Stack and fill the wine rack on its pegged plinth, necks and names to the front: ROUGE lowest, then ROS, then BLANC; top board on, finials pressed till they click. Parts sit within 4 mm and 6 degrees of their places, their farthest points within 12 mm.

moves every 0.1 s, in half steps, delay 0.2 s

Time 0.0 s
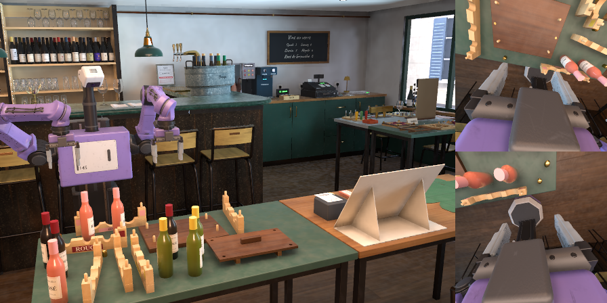C513 R336608656500600500407500462094e255560675 L440604656500600500407500463094e413545736

hold
R500496500 L500494500
R500482500e500482500 L500482500e500482500
R500464500e500464500 L500464500e500464500
R500442500e501446502 L500444500e500448500
R499430503e501438502 L501430502e500440500
R499430503e501436502 L501430502e500438500
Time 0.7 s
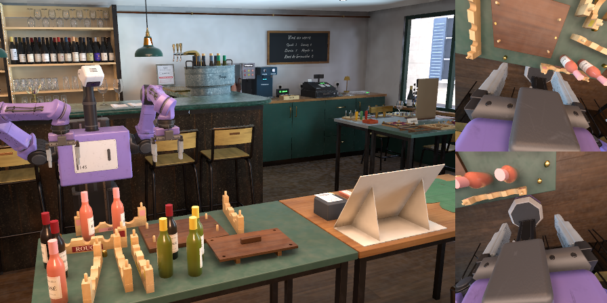C513 R336605656500600500407500462094e255556675 L440601656500600500407500462094e413542736

R500430500e501436502 L500430500e500438500
R500438500e500438500 L500438500e500438500
R500440500e500438500 L500438500e500438500
R500448500e499440498 L500448500e500438500
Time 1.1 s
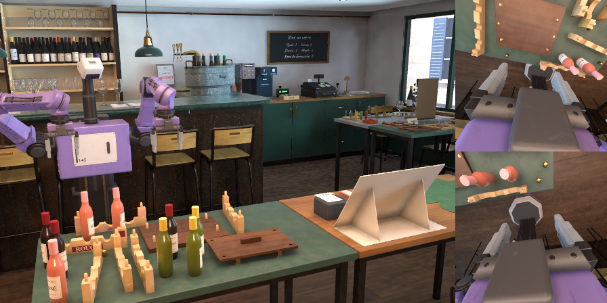C513 R336595656500600500407500462094e255546676 L440591656500600500407500462094e413533736

R500462500e498452496 L500462500e500448500
hold
hold
hold
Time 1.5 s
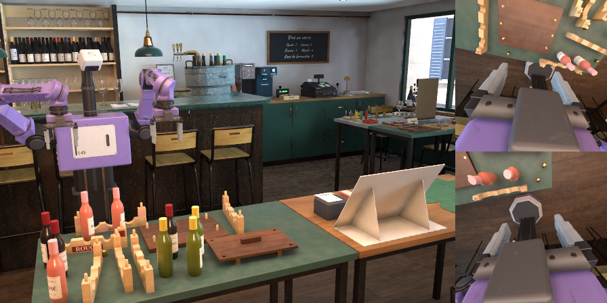C513 R336587656500600500407500462094e255539675 L440583656500600500407500463094e413524736

L500498500
hold
hold
B501500501
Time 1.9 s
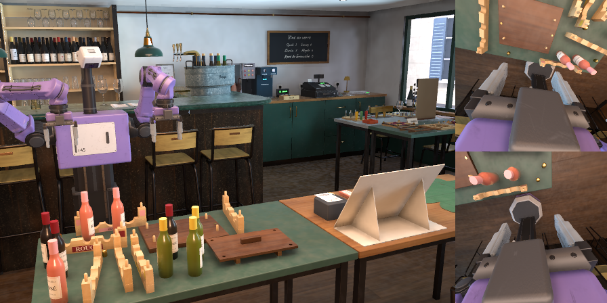C513 R336587656500600500407500462094e255538675 L440583656500600500407500463094e413524736

B509500510
B522500525
R504500495 B537501544
L512506492 B549503559
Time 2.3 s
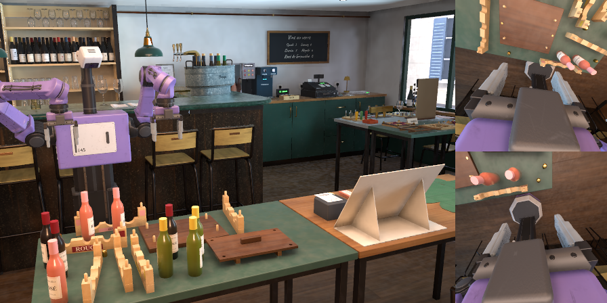C513 R339586655500600499408500460094e258538670 L443582657501600499408500460094e415524735

B558504570
R510502497 L511504499 B563504573
B564504572
L498498505 B559504568
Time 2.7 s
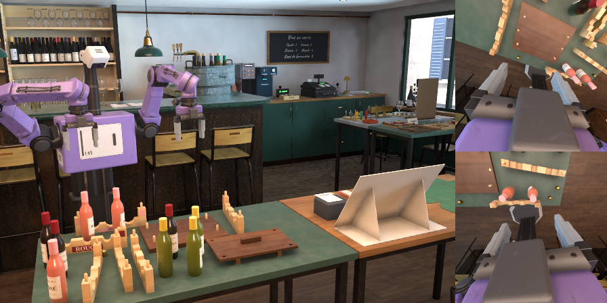C513 R370587637500600500417500444094e286538639 L472583658500600500417500444094e429524731

B551503560
B539502545
L496496505 B525501528
L492494502
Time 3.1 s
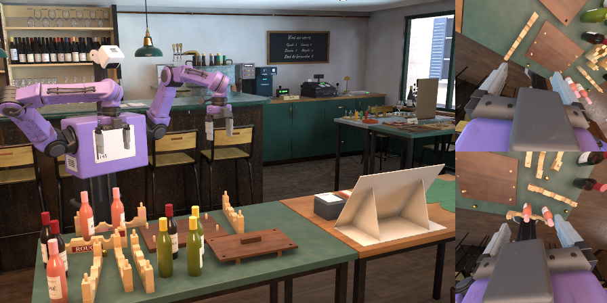C513 R400587626499600500428500431094e317538614 L497584665500600500428500431094e442524729

R488496504
hold
L494496501
hold
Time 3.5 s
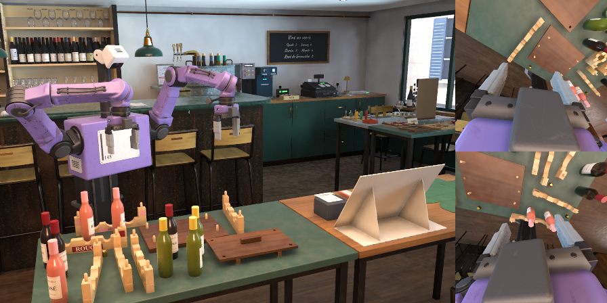C513 R402586626500600500429500430094e321538612 L499582666500600500429500430094e444524729

hold
hold
R496498502
hold
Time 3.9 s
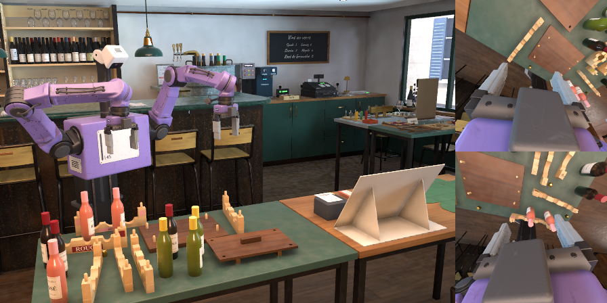C513 R404587625500600500429500430094e321538612 L500583666500600500429500430094e444524729

hold
hold
L502502499
hold
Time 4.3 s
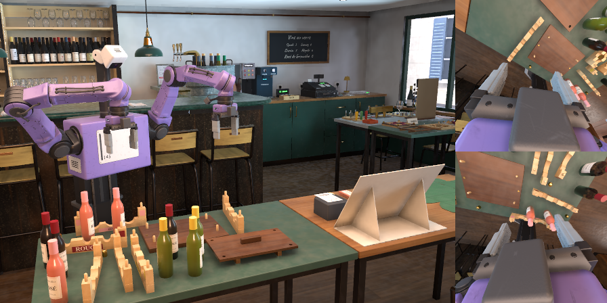C513 R403586626500600500429500430094e320538612 L499583666500600500429500430094e444524729

hold
R495508498500508500470
R489520497499520503500
R481542494498540505500
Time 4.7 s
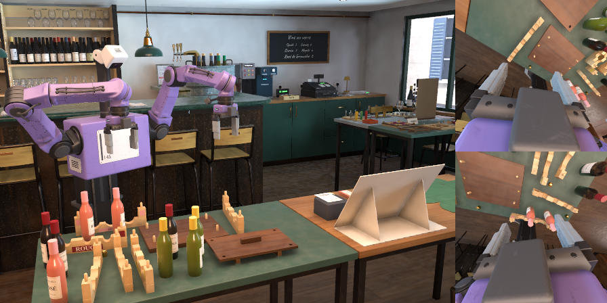C513 R403587626500600500429500430094e320538612 L499583666500600500429500430094e443524729

R473560491496558509500
R462578488495576512500
R457590486491588514500
R452598486489596514500
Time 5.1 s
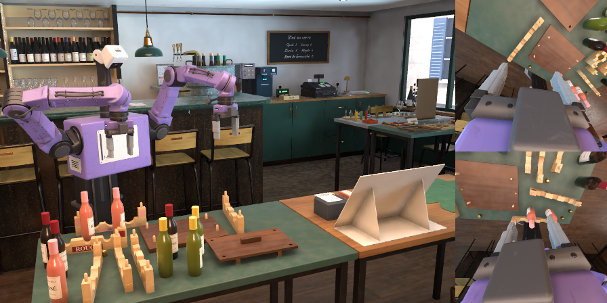C513 R400594625496600499414496449064e319540610 L499583666500600500429500430094e443524729

R451602485487600514500
R451604485486602512500
R451604485484602513500
R450604486481600512500
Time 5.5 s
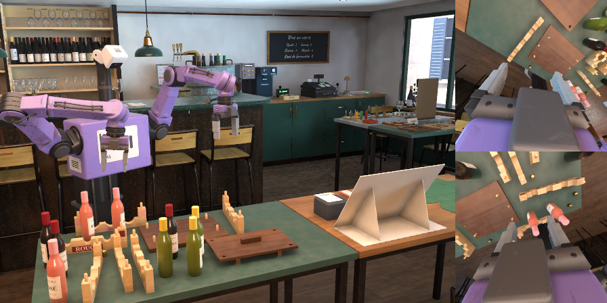C513 R393609622488599497401488497064e318544608 L499583666500600500429500430094e443524729

R450604486480600513500
R450602486477600512500
R450602486474600511500
R450602486472598510500
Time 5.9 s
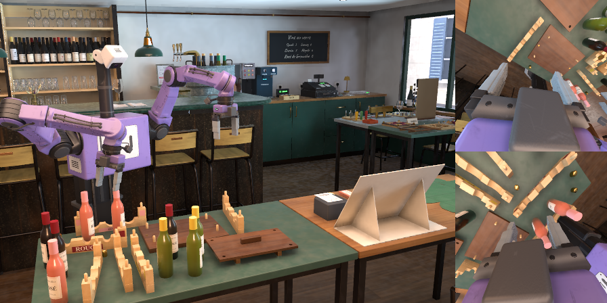C513 R385624620480598496413484547064e318548605 L499583666500600500429500430094e443524729

R452600486469596509500
R455596487471592508500
R458588488471584508500
R466572491476568506500
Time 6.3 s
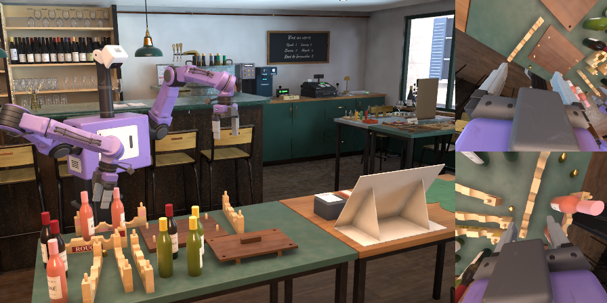C513 R378639618472596494447490584064e319553602 L499583666500600500429500430094e443524729

R474552493482550505500
R484530495488530502500
hold
R497506499
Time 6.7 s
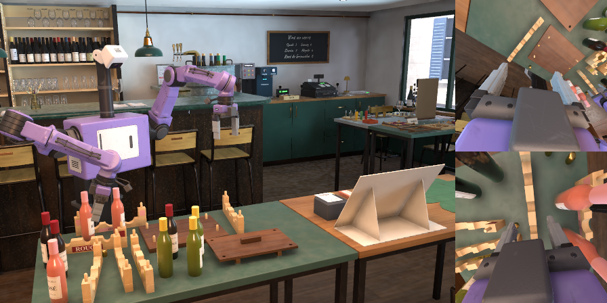C513 R374649616467594493476499597064e321557600 L499583666500600500429500430094e443524729

hold
hold
hold
R500512500
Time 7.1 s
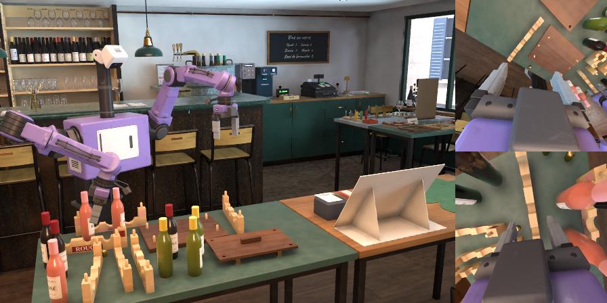C513 R373649616467594492478500598064e321557600 L499583666500600500429500430094e443524729

R500526500
R500550500
R501572502
R501586502502502499500
R499590503
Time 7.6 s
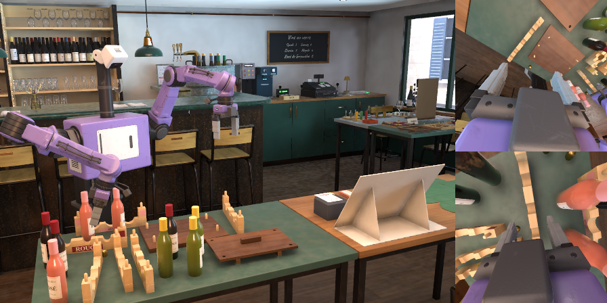C513 R373654616466594492478500598064e324559598 L499583666500600500429500430094e443524729

R499582503
R498570501
R500552500
R500536500
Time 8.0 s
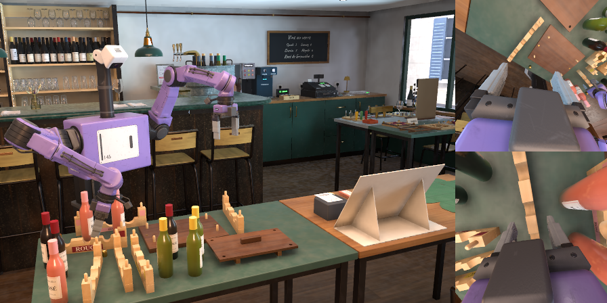C513 R373666617466594493479499598064e329566596 L499583666500600500429500430094e443524729

R501522502
hold
hold
R500500500
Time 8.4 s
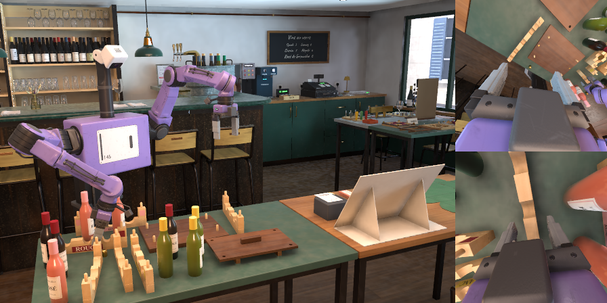C513 R373672617467594493479499598064e331568596 L499583666500600500429500430094e443524729

hold
hold
R500500500500500500460
R500500500500500500460
R500500500500500500460
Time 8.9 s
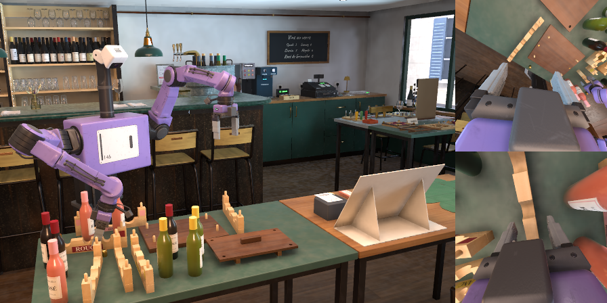C513 R373672617467594493479500598050e331568596 L499583666500600500429500430094e443524729

R500500500500500500475
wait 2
R500492500
R500478500
R500450500
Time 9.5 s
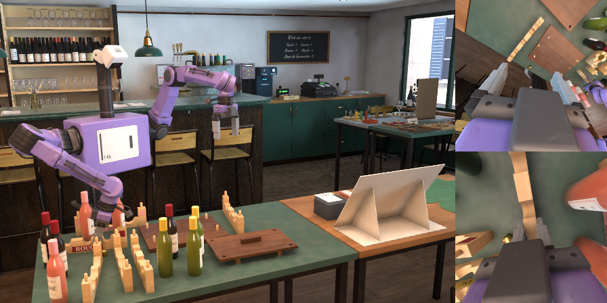C513 R373672617467594493479500598024e331568596 L499583666500600500429500430094e443524729

R501414502500498500500
R505388506504490500500
R514374513508478498500
R526378520516460496500
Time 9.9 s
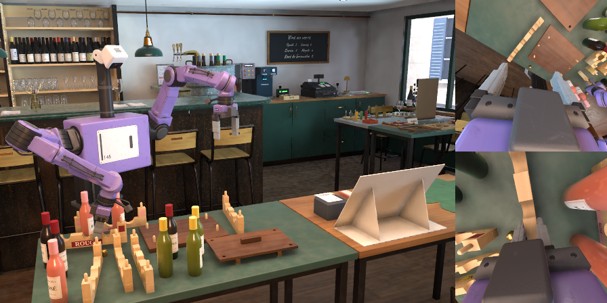C513 R374663617467594493478499598024e326563597 L499583666500600500429500430094e444524729

R539390527521442493500
R549406533527426491500
R553416538529416487500
R557422540528410485500
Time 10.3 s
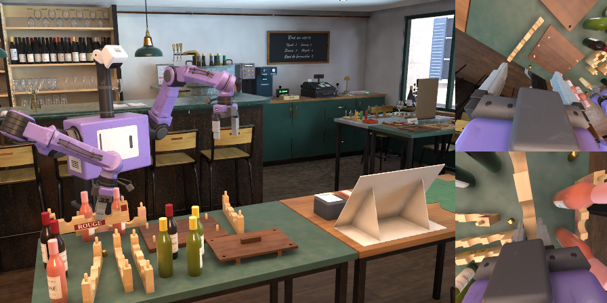C513 R378646620472596495455492589024e322555600 L499583666500600500429500430094e444524729

R558424542526408484500
R561428543523406484500
R563434544523406484500
R567446546520406483500
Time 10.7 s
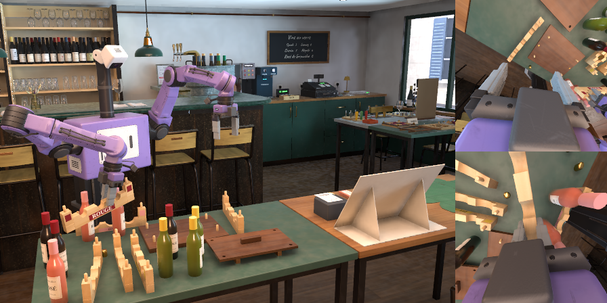C513 R387634626481598497419486558024e322551602 L499583666500600500429500430094e444524729

R573460550518406482500
R578474554515404481500
R582486559512404480500
R586494561510404479500
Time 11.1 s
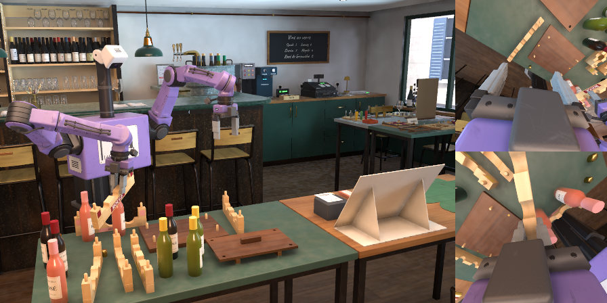C513 R397628633491600500401491512024e327549603 L499583666500600500429500430094e443524729

R588498560507404478500
R585504560506404477500
R582510559504404478500
R578524554501404477500
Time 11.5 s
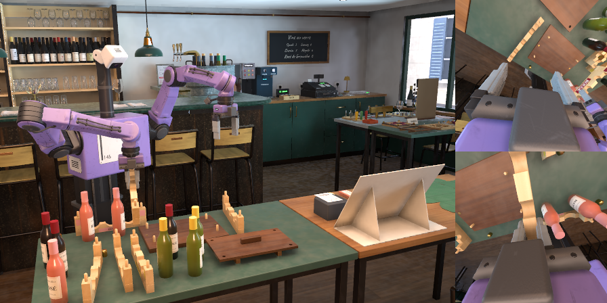C513 R410627642501600503407502463024e337550604 L499583666500600500429500430094e443524729

R570542549499406476500
R565558543495406473500
R559570539493406474500
R555576537491406473500
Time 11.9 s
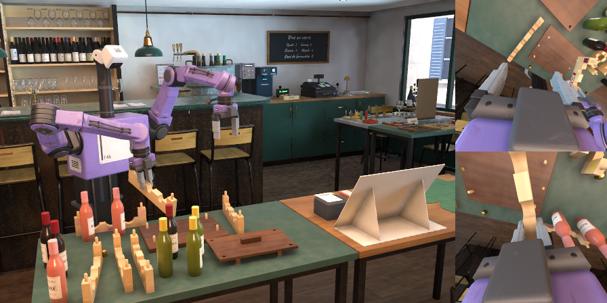C513 R421632649510599506436511424024e346553604 L499583666500600500429500430094e443524729

R553580538488406472500
R552582536487406471500
R552582536484406470500
R550578535484412473500
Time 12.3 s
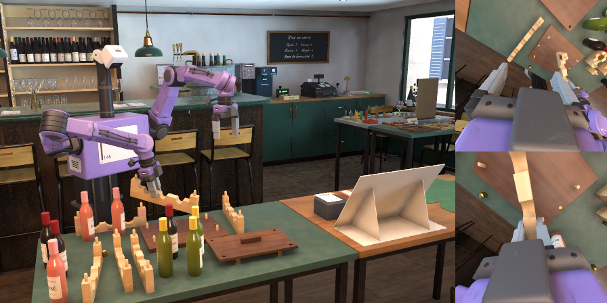C513 R429643655520598509481513403024e354559605 L499583666500600500429500430094e443524729

R545576531483422475500
R535564525484438479500
R524552517489456483500
R514534511494474488500
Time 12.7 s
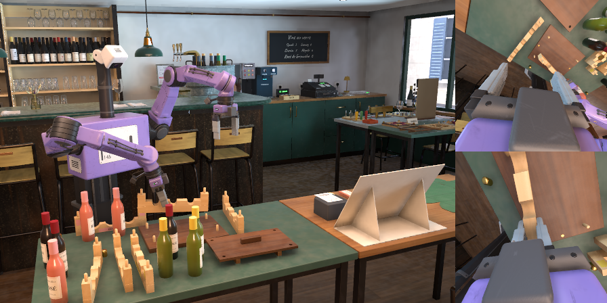C513 R436654660528595511524504403024e362565606 L499583666500600500429500430094e443524729

R505520506497486495500
hold
hold
hold
